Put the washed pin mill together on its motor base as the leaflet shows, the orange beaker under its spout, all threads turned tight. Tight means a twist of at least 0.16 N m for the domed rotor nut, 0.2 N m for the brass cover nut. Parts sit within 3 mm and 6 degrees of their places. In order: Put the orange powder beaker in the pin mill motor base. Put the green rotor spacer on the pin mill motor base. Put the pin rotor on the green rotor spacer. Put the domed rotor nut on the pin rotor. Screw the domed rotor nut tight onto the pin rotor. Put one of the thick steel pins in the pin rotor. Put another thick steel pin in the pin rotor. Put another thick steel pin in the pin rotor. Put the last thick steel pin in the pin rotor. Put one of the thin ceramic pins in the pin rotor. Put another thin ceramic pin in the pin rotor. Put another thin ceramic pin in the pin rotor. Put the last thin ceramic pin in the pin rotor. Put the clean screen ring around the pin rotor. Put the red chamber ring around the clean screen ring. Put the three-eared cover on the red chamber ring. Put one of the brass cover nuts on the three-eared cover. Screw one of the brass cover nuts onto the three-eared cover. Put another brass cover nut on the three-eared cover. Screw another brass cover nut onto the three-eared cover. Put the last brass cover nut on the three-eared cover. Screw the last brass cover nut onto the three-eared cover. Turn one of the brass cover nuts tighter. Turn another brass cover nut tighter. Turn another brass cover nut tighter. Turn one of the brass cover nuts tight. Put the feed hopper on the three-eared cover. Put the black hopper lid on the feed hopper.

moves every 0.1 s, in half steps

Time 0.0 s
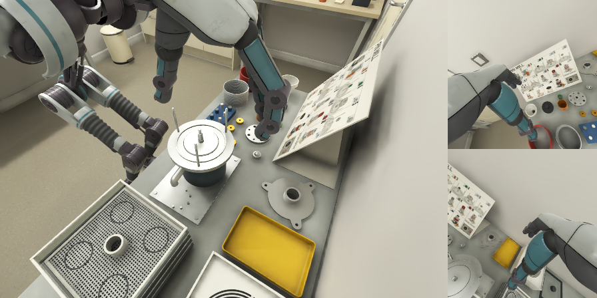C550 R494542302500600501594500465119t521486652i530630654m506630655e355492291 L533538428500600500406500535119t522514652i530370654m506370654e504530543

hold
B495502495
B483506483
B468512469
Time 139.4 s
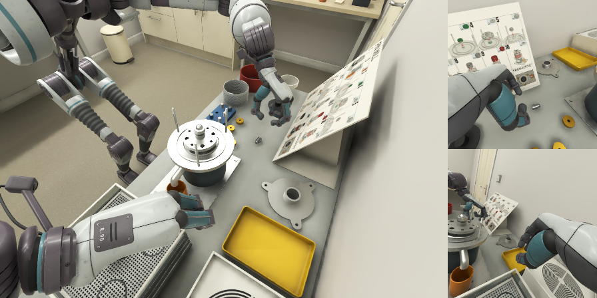C550 R481590283536587533589458516015t521540653i530576654m506575654e333544290 L534617376479592468417501556013t524466633i526418635m509446593e505572523

hold
hold
L497504497496498502500
L493510494491496504500
L492516492483494507500
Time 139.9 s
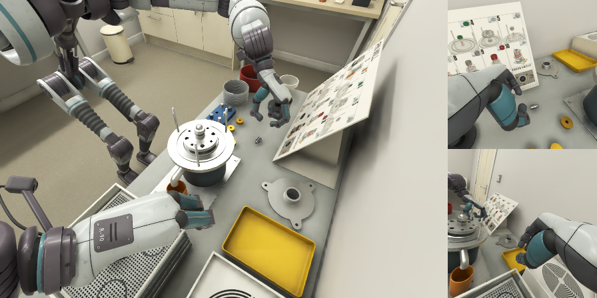C550 R481590283536587533589458516015t521540653i530576654m506575654e333544290 L533618376478591465417501555013t524466633i526418635m509446593e504573524

L494516492478492509500
L492520491474488511500e489534524
L491520489472488510500
L490520491472488510500
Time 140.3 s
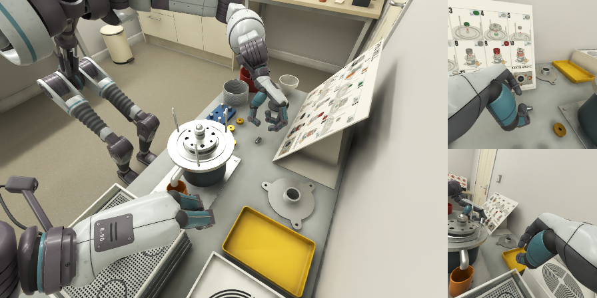C550 R481590283536587533589458516015t521540653i530576654m506575654e333544290 L531622372475580446412505547013t524466633i526418635m509446593e502580528

L493520494473488509500
L493520494479490507500
L495522493484494504500
L497522497491496504500
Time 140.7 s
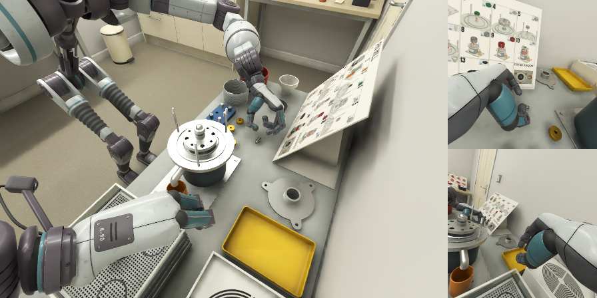C550 R481590283536587533589458516015t521540653i530576654m506575654e333544290 L530626371475571434409507541013t524466633i526418635m509446593e499590531

L500522500
L500512500
hold
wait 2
L499502498
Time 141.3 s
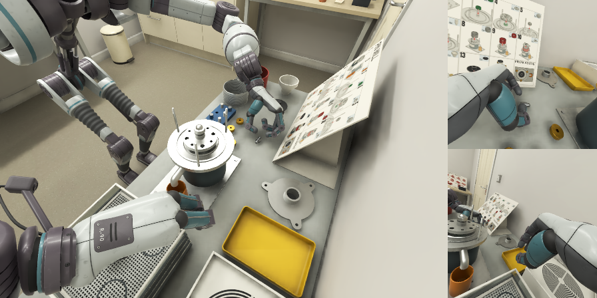C550 R481590283536587533589458516015t521540653i530576654m506575654e333544290 L530628371475570433409506540013t524466633i526418635m509446593e498592532

L498506494
L497508493
L497510493
L497510493
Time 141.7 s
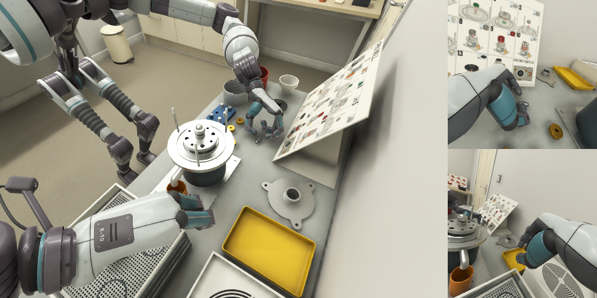C550 R481590283536587533589458516015t521540653i530576654m506575654e333544290 L529629370475570433409506540013t524466633i526418635m509446593e498594530

L498510494
L500508496
L500508496
L498506496
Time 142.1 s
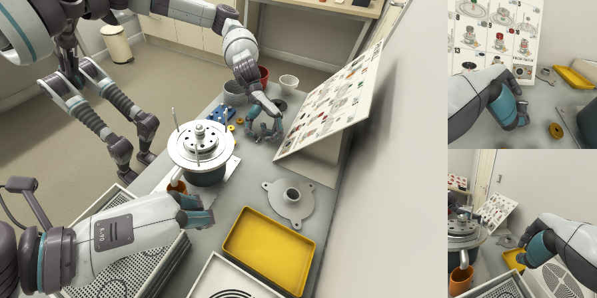C550 R481590283536587533589458516015t521540653i530576654m506575654e333544290 L529631368475570433409506540013t524466633i526418635m509446593e498595529

L499506498e502496499
L500506500
L500506500
L498508501
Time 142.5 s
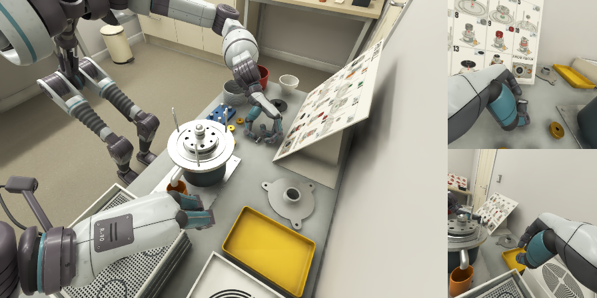C550 R481590283536587533589458516015t521540653i530576654m506575654e333544290 L529632368475570433409506540013t524466633i526418635m509446593e498595529

L500506500
hold
L500504500t499500501
L500500500
hold
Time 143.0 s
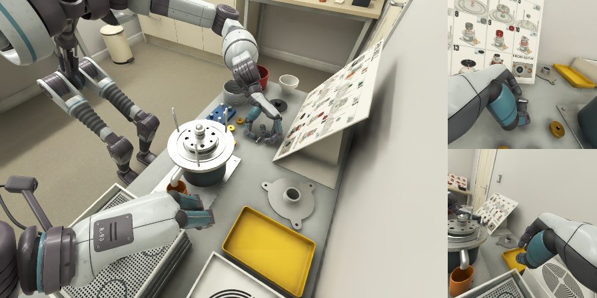C550 R481590283536587533589458516015t521540653i530576654m506575654e333544290 L529633368475570433409506540013t525465633i526418635m509446593e498595529

hold
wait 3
L500502500500502500500t499497500i500503500
L500502500500504500500t500496500i501505500
L502502499499504498500
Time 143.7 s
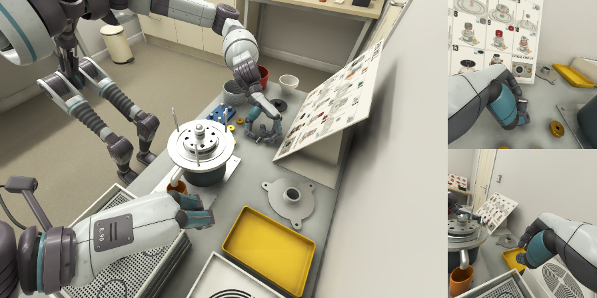C550 R481590283536587533589458516015t521540653i530576654m506575654e333544290 L529633368474570434409506542009t525463633i526421635m509446593e498594529

Lt499497500i500505500
Li500505500
Li500505500
Lt499497500i500505500
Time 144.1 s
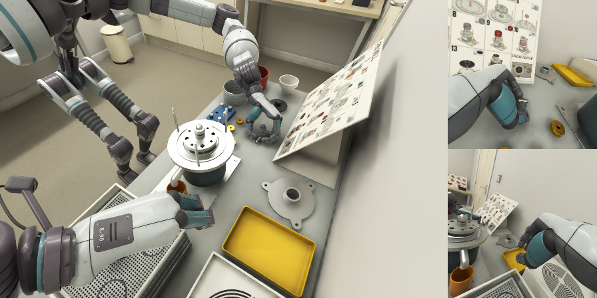C550 R481590283536587533589458516015t521540653i530576654m506575654e333544290 L529633368474570434410507543004t525461633i527427635m509446593e498594529

Lt499496500i500505500
Lt499500500i500501500
Lt499499499i500501499m500500499
Lt500497498i501503498m500500496
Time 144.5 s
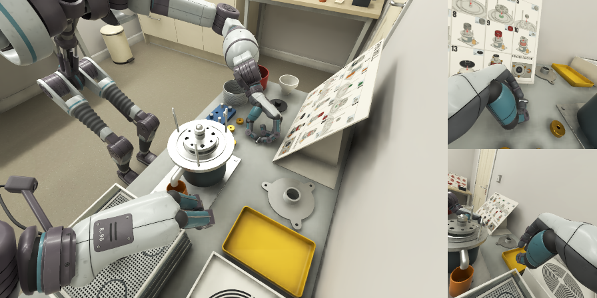C550 R481590283536587533589458516015t521540653i530576654m506575654e333544290 L529633368474570434410507542002t525460634i527429636m509446593e498594529

Lt500495497i501504497
Lt500495498m500500496
L500496500t500493497i501506497m500500496
L500490500t500496498i501504498m500500496
